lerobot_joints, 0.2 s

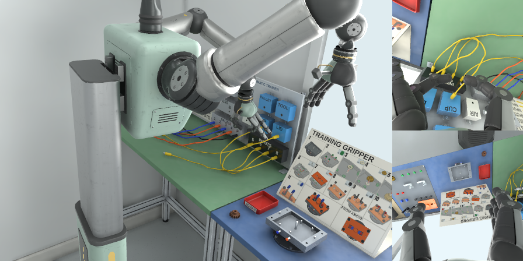R joints 151 44 -136 108 -80 39 51, 479 -314 1336, 0 0 -100, 0 100 0, 126, tips 0 -75 145, 23 74 147, 0 74 147, -23 74 147. L joints 102 25 -115 105 -70 -6 107, 535 129 1070, 17 8 -98, -47 88 -1, 20, tips 0 20 129, 23 -103 129, 0 -18 130, -23 -101 130. Torso joints 912. Base. Camera -353 -964 1707, 47 78 -42, 87 -49 6
{"right_j1.pos": 151.2, "right_j2.pos": 43.6, "right_j3.pos": -136.2, "right_j4.pos": 108.3, "right_j5.pos": -80.2, "right_j6.pos": 38.6, "right_j7.pos": 50.5, "right_grip.pos": 100, "right_thumb_x.pos": 0.0, "right_thumb_y.pos": -75.3, "right_thumb_z.pos": 145.1, "right_index_x.pos": 23.0, "right_index_y.pos": 73.7, "right_index_z.pos": 146.7, "right_middle_x.pos": 0.0, "right_middle_y.pos": 73.7, "right_middle_z.pos": 146.7, "right_ring_x.pos": -23.0, "right_ring_y.pos": 73.7, "right_ring_z.pos": 146.7, "left_j1.pos": 101.7, "left_j2.pos": 24.5, "left_j3.pos": -115.2, "left_j4.pos": 104.9, "left_j5.pos": -70.2, "left_j6.pos": -5.7, "left_j7.pos": 107.3, "left_grip.pos": 16, "left_thumb_x.pos": 0.0, "left_thumb_y.pos": 19.6, "left_thumb_z.pos": 128.8, "left_index_x.pos": 23.0, "left_index_y.pos": -102.5, "left_index_z.pos": 129.1, "left_middle_x.pos": 0.0, "left_middle_y.pos": -18.1, "left_middle_z.pos": 130.4, "left_ring_x.pos": -23.0, "left_ring_y.pos": -101.2, "left_ring_z.pos": 130.5, "t1.pos": 912.2, "forward.pos": 0.0, "left.pos": 0.0, "turn_left.pos": 0.0}

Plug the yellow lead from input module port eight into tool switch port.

{"right_j1.pos": 151.2, "right_j2.pos": 43.6, "right_j3.pos": -136.2, "right_j4.pos": 108.3, "right_j5.pos": -80.2, "right_j6.pos": 38.6, "right_j7.pos": 50.6, "right_grip.pos": 100, "right_thumb_x.pos": 0.0, "right_thumb_y.pos": -75.3, "right_thumb_z.pos": 145.1, "right_index_x.pos": 23.0, "right_index_y.pos": 73.6, "right_index_z.pos": 146.8, "right_middle_x.pos": 0.0, "right_middle_y.pos": 73.6, "right_middle_z.pos": 146.8, "right_ring_x.pos": -23.0, "right_ring_y.pos": 73.6, "right_ring_z.pos": 146.8, "left_j1.pos": 101.1, "left_j2.pos": 31.3, "left_j3.pos": -114.6, "left_j4.pos": 111.3, "left_j5.pos": -73.0, "left_j6.pos": -6.7, "left_j7.pos": 120.4, "left_grip.pos": 16, "left_thumb_x.pos": 0.0, "left_thumb_y.pos": 20.1, "left_thumb_z.pos": 129.2, "left_index_x.pos": 23.0, "left_index_y.pos": -102.2, "left_index_z.pos": 129.5, "left_middle_x.pos": 0.0, "left_middle_y.pos": -18.0, "left_middle_z.pos": 130.5, "left_ring_x.pos": -23.0, "left_ring_y.pos": -103.3, "left_ring_z.pos": 128.5, "t1.pos": 912.2, "forward.pos": 0.2, "left.pos": 0.0, "turn_left.pos": 0.0}
